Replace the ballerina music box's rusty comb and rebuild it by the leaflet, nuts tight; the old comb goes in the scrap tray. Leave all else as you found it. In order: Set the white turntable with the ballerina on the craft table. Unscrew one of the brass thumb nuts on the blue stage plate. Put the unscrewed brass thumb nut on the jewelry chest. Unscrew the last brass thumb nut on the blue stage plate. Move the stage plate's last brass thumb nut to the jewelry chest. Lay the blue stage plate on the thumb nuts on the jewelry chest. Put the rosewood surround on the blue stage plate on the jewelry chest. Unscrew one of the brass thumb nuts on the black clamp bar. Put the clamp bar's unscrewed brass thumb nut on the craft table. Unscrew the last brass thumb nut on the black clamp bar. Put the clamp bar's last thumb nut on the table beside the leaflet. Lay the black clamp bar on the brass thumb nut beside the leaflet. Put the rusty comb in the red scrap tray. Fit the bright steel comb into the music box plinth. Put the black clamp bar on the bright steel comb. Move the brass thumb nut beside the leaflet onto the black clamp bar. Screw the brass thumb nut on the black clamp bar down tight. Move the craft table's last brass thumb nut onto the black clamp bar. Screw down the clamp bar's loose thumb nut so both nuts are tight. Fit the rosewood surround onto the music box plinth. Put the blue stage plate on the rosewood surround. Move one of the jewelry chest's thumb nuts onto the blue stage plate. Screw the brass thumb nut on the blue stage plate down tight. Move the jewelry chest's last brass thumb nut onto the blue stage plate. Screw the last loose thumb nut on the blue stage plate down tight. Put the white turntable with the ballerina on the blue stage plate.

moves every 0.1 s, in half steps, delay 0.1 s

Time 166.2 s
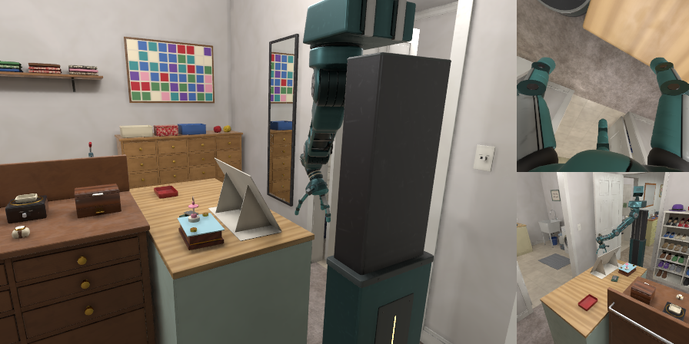C513 R570621571500600500454500589148t500416653i573542653m427542653e558544523

hold
E494500
E477498
E453496
E424494
E397492
E373491
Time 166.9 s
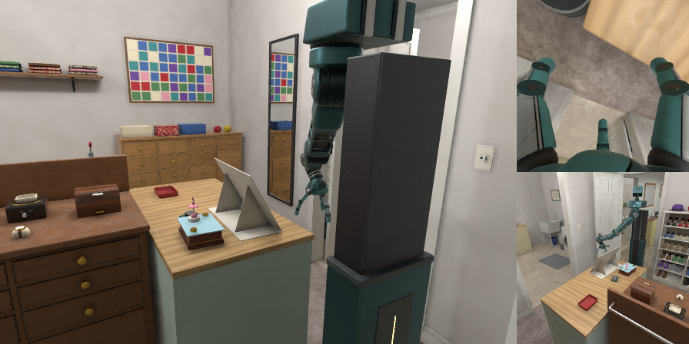C513 R569621571500600500454500589148t500416653i573542653m427542653e558544523

E354489
E339488
E329487
E326487
E329488
